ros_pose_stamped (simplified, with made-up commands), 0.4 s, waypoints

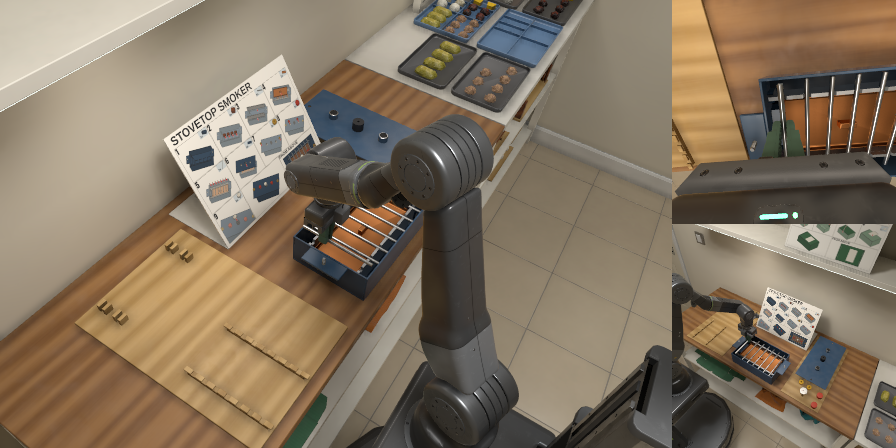R 478 -200 109, 0 0 -100, -3 -100 0, 7. Base. Camera 95 477 1036, 31 -58 -75, -84 -54 7
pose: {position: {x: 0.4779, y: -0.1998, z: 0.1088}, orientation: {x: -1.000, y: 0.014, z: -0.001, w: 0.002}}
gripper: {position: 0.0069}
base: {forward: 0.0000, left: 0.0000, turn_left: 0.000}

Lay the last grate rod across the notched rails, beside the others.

pose: {position: {x: 0.4769, y: -0.2005, z: 0.0867}, orientation: {x: -1.000, y: 0.014, z: 0.000, w: 0.002}}
gripper: {position: 0.0000}
base: {forward: 0.0001, left: 0.0001, turn_left: 0.000}
